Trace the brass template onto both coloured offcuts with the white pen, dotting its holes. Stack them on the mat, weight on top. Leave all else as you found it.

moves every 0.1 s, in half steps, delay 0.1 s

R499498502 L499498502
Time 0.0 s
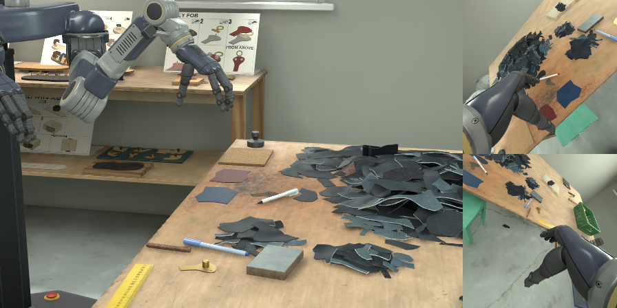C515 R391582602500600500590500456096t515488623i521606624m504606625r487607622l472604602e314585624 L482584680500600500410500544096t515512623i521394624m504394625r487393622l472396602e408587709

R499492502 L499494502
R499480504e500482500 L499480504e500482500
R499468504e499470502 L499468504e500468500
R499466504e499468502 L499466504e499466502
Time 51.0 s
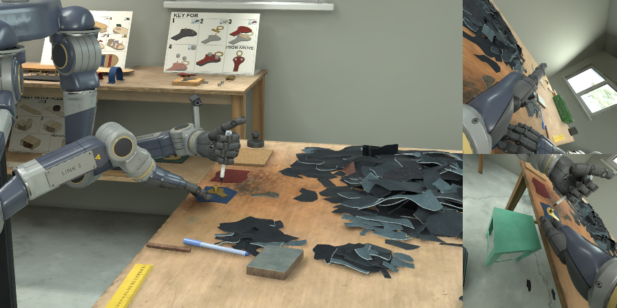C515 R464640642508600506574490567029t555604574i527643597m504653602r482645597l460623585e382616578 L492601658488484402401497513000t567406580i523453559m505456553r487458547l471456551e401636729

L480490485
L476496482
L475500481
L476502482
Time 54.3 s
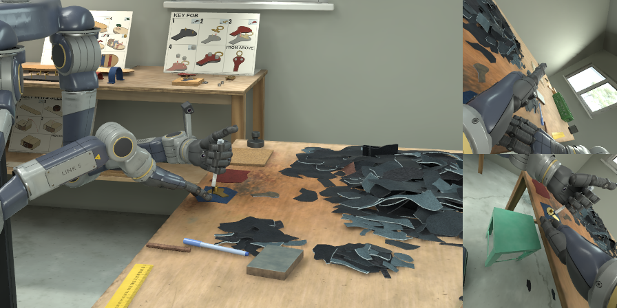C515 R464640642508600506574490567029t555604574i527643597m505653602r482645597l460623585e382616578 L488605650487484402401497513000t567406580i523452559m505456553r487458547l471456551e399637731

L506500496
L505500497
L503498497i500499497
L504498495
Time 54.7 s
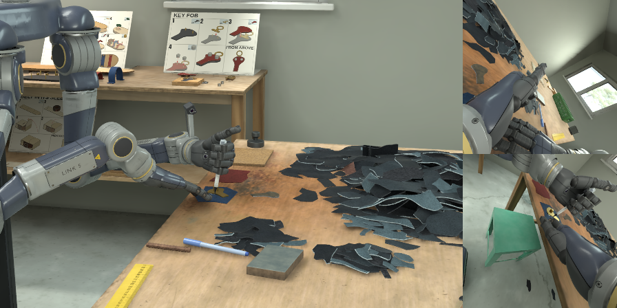C515 R464640642508600506574490567029t555604574i527643597m504653602r482645597l460623585e382616578 L490605649487484402401497513000t567406580i523453559m505456553r487458547l471456551e401637729

L502500492r500498499
L502500492l500499499
L504500493
L504500493
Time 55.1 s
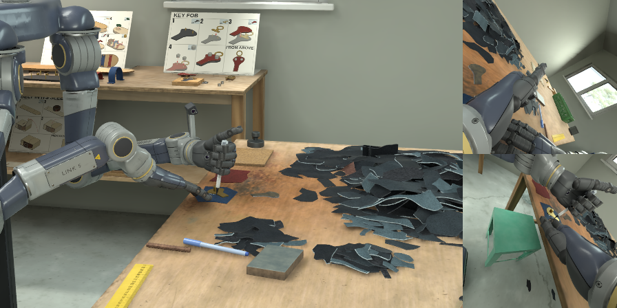C515 R464640642508600506574490567029t555604574i527643597m504653602r482645597l460623585e382616578 L490605647487484402401497513000t567406580i523453559m505456553r488458547l471456550e401636728

L504498493
L505498491
L505500491
L502500492
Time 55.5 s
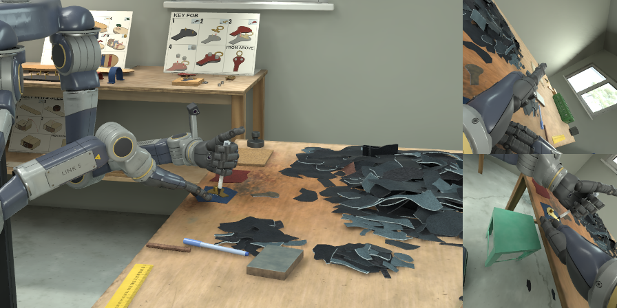C515 R464640642508600506574490567029t555604574i527643597m504653602r482645597l460623585e382616578 L492605646487484402401497513000t567406580i523453559m505456553r488458547l471456550e403636727

L502498492
L502500492
L502500494
L502500494
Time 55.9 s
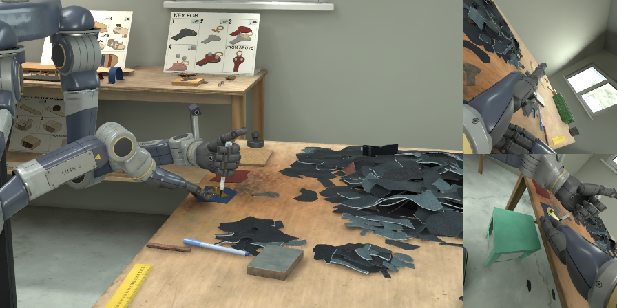C515 R464640642508600506574490567029t555604574i527643597m504653602r482645597l460623585e382616578 L493605644487484402401497513000t567406580i523453559m505456553r488458547l471456550e404636726

L501500496
L501500498
L503500499
L504498499
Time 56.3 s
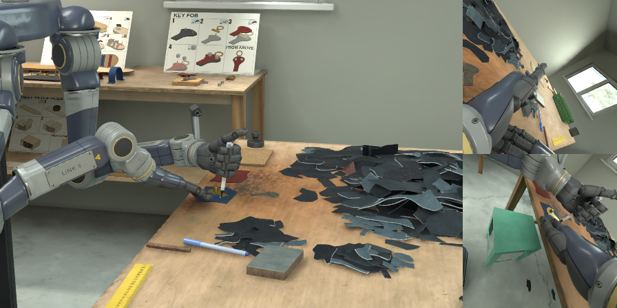C515 R464640642508600506574490567029t555604574i527643597m504653602r482645597l460623585e382616578 L493605643487484402401497513000t567406580i523453559m505456553r488458547l471456550e405636725

hold
hold
hold
L499496502
hold
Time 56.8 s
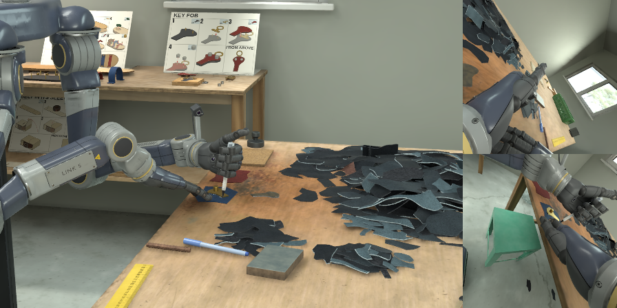C515 R464640642508600506574490567029t555604574i527643597m504653602r482645597l460623585e382616578 L494605643487484402401497513000t567406580i523453559m505456553r488458547l471456550e405636725

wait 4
L498500499
hold
L497502501
L497502501
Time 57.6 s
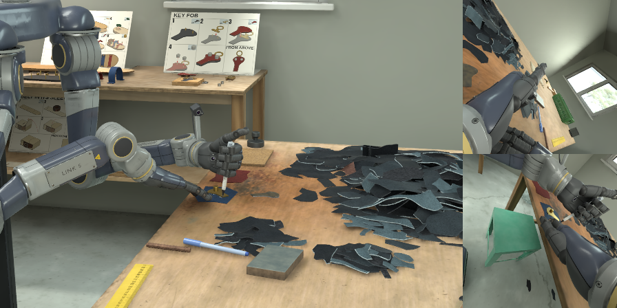C515 R464640642508600506574490567029t555604574i527643597m504653602r482645597l460623585e382616578 L494605642487484402401497513000t567406580i523453559m505456553r488458547l471456550e405636725

L500502500
L502500501
L504500501
L504500501
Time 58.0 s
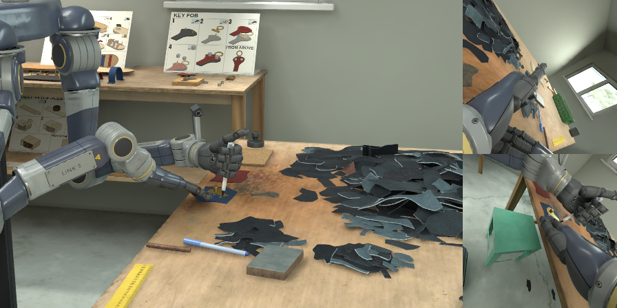C515 R464640642508600506574490567029t555604574i527643597m504653602r482645597l460623585e382616578 L494605642487484402401497513000t567406580i523453559m505456553r488458547l471456550e405636725

Rm500486513 L503500503
L504500506
L504500506
L504500508
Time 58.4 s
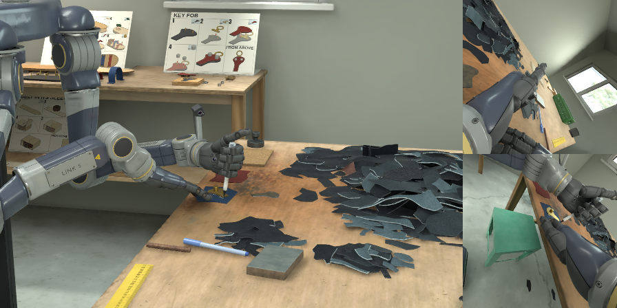C515 R464640642508600506574490567029t555604574i527643597m504653602r482645597l460623585e382616578 L495605643487484402401497513000t567406580i523453559m505456553r488458547l471456550e406636724

L506500508
L508500509
L506498506
L506500506
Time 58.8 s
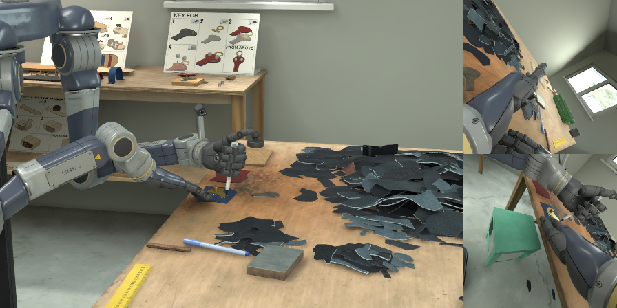C515 R464640642508600506574490567029t555604574i527643597m504653602r482645597l460623585e382616578 L496605644488484402401497513000t567406580i523453559m505456553r488458547l471456550e406636724

L506500506
L504498506
L503498505
L503500505e499498491
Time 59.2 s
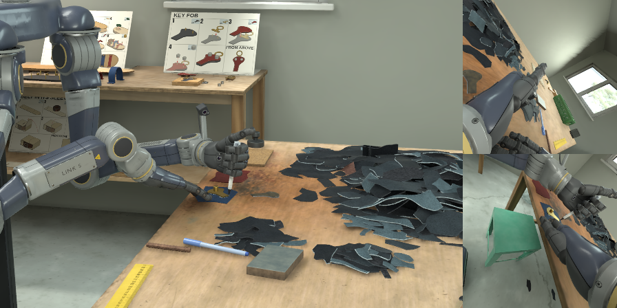C515 R464640642508600506574490567029t555604574i527643597m504653602r482645597l460623585e382616578 L497605645488484402401497513000t567406580i523453559m505456553r488458547l471456550e407636723

hold
L499500502
hold
hold
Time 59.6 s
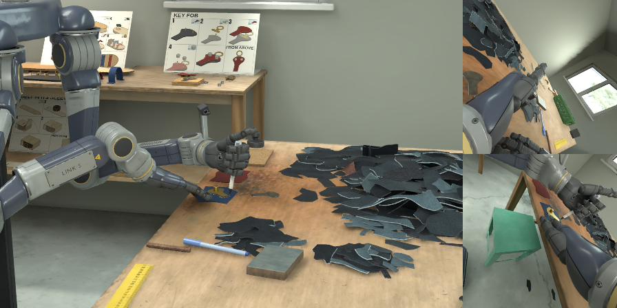C515 R464640642508600506574490567029t555604574i527643597m504653602r482645597l460623585e382616578 L498605646487484402401497513000t567406580i523453559m505456553r488458547l471456550e407635722

L499498502
L499496502
hold
hold
hold
